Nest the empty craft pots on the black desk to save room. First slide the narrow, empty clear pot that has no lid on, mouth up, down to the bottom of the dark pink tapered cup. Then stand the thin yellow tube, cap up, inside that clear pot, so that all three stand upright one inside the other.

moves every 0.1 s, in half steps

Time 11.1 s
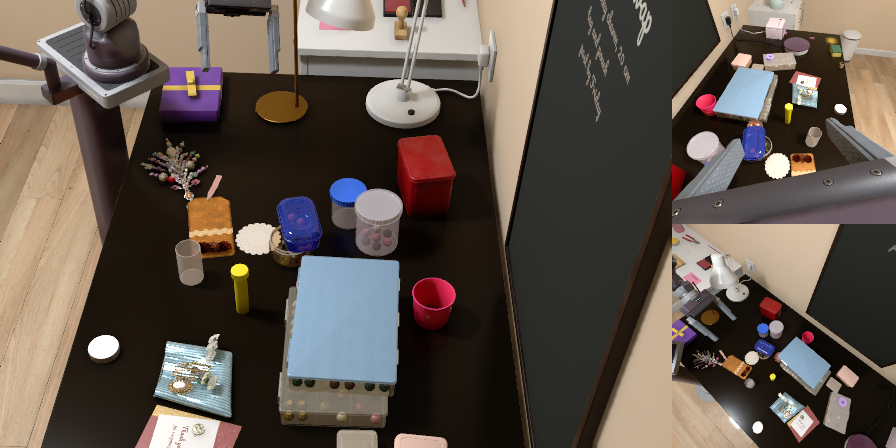C544 R464732588506566425405480474110e418645626

R500500500500500500460
R500514487500502500460
R499538469500506497460
R495562451503512495469
R489578441506518492500
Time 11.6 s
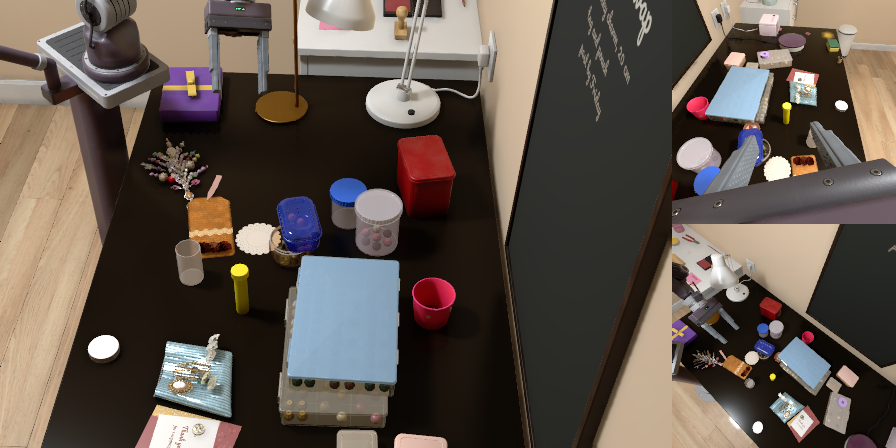C544 R463741581504566425404482480070e424647622

R479586439505520490500
R469590440505524490500
R463590445506526489500
R457590450508526488500
R452590454506526489500e545556432
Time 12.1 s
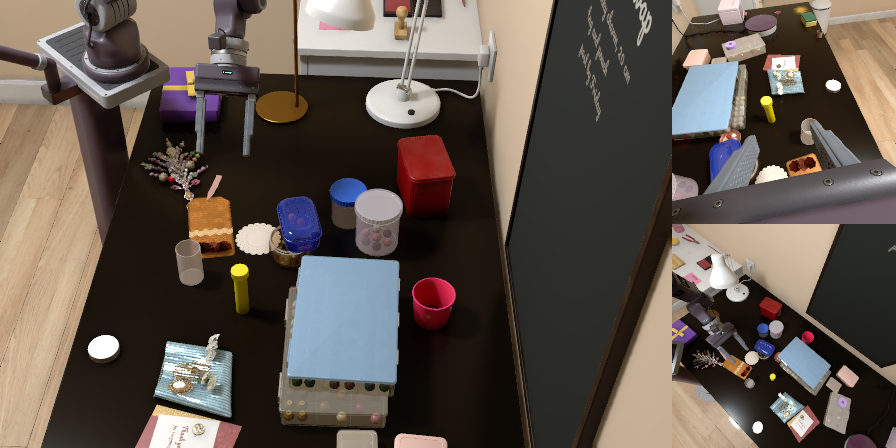C544 R454764566494570429400492500070e440658607

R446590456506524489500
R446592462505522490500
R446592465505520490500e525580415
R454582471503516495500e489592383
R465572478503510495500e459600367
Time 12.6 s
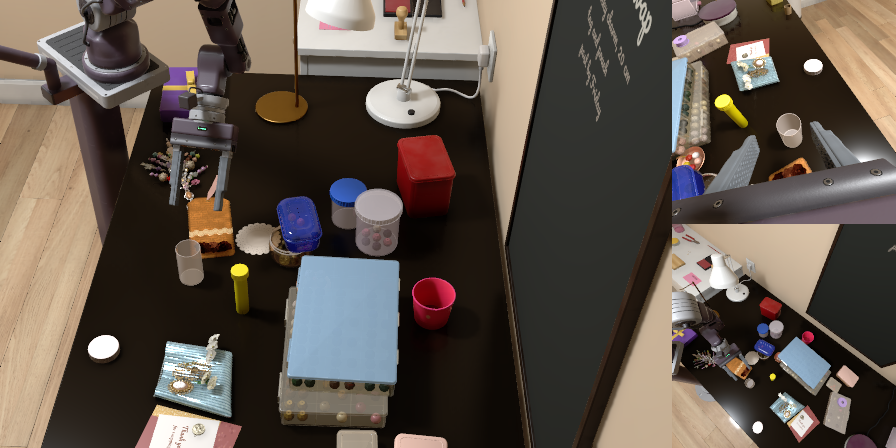C544 R442787557487574434402499517070e446677585

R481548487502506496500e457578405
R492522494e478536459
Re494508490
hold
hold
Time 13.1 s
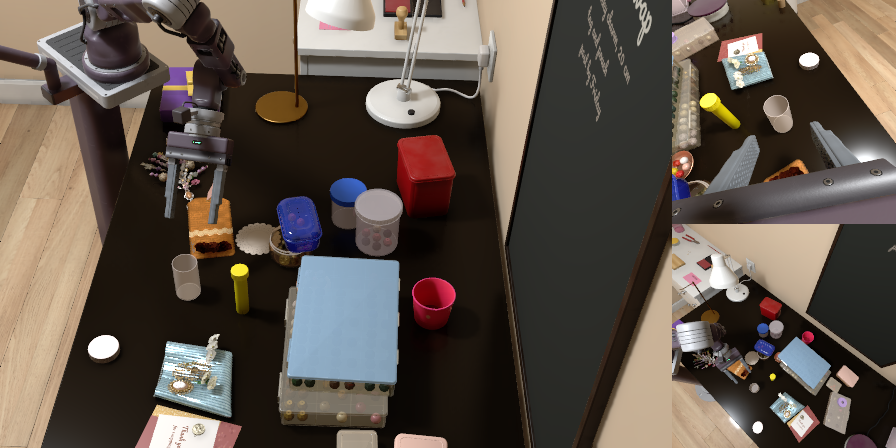C544 R440791556487574434402500519070e441687572

hold
hold
R503500476498490501500
R507500449498480501500
R506500437498472501500
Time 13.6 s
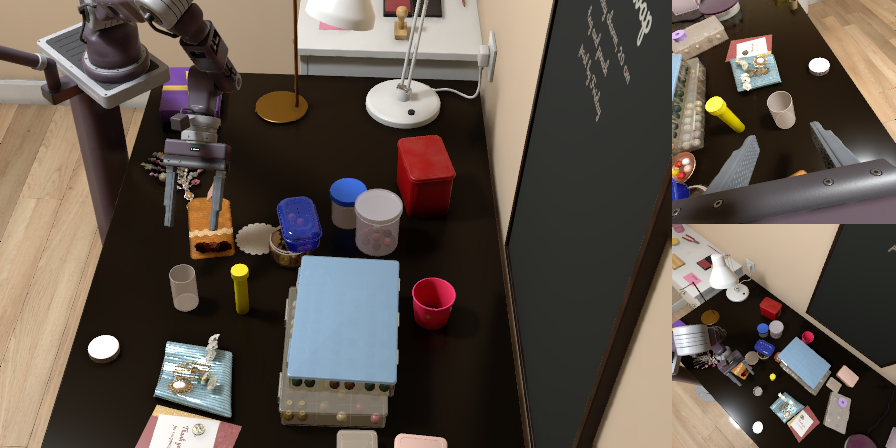C544 R441791550493574433401500510070e438686571

R503500439497468500500e438492471
R499504443497464500500e425504462
R495512449497464500500e418514457
R492528451497474500500e431534457
R490544458499486498500e453546461
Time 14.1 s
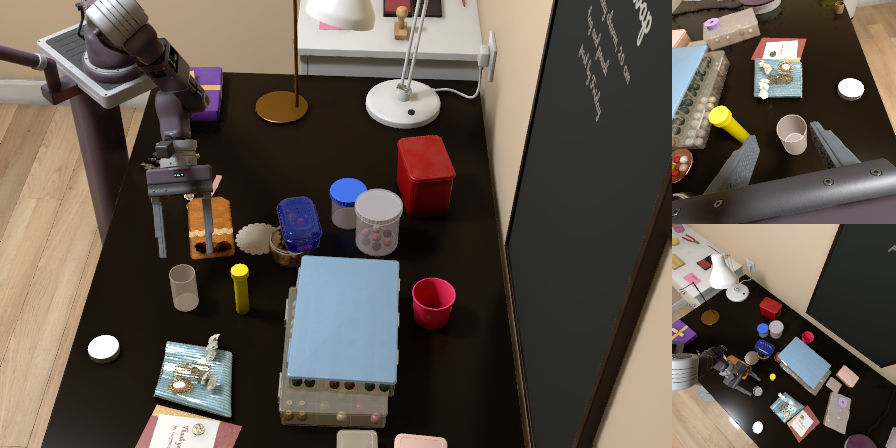C544 R440795536510573432401499484070e421689562

R492544470e475544471
R493532482
R496516493
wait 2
R500500500500500500470
hold
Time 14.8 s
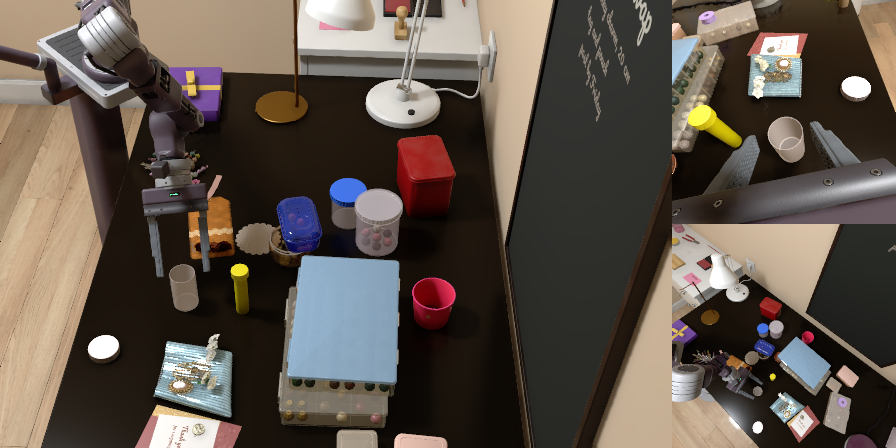C544 R439801532512573432402500483070e418696558

hold
hold
hold
hold
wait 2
R500472500
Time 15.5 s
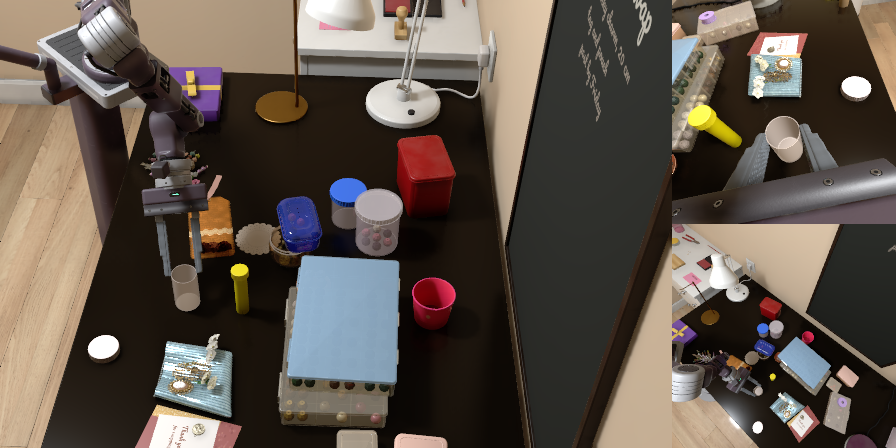C544 R439801532512573432402500483043e418696558

R501442502
R501414502500496500500
R506400500500492500500
R521394497500488500500
R541402496500484500500
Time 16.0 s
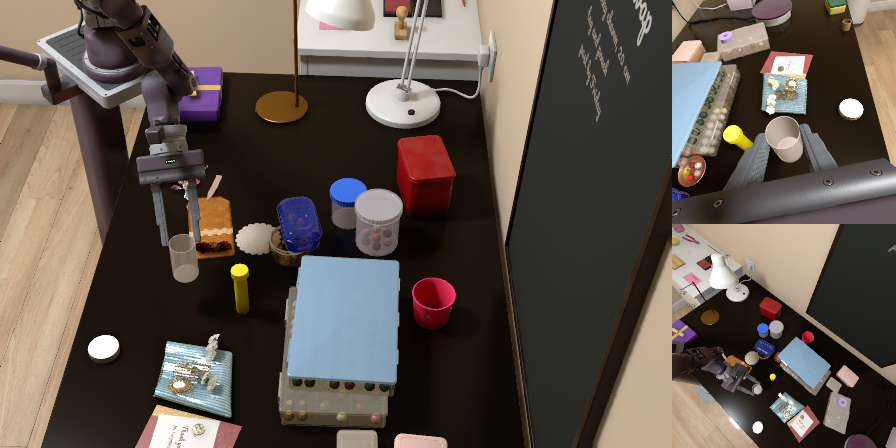C544 R441780533515573433403500478043e413673571

R570426492500480500500
R594452490500478500500
R610478490500476500500
R614492489499472498500
R617500489499470498500
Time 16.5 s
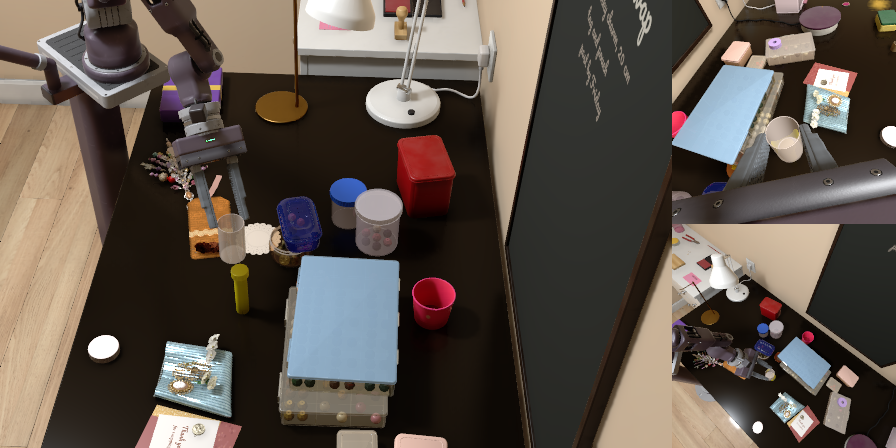C544 R464768530528573438409499459043e420665580

R617502489499470498500
R618500490500470500500
R616502490500470500500
R614502491500470500500
R611502491500472500500e551534498
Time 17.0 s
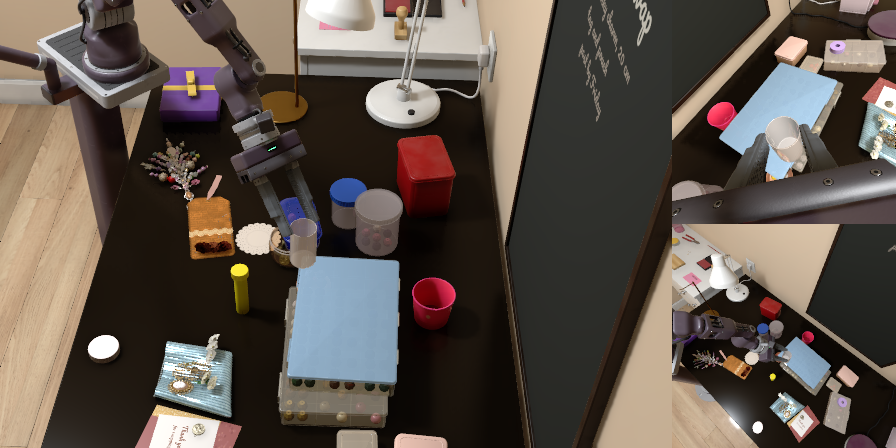C544 R494769528543573447423499437043e434671581

R611500491499472498500e519548467
R610500490499474498500
R609500488500474497500
R611502488502474499500
R610504487502476499500
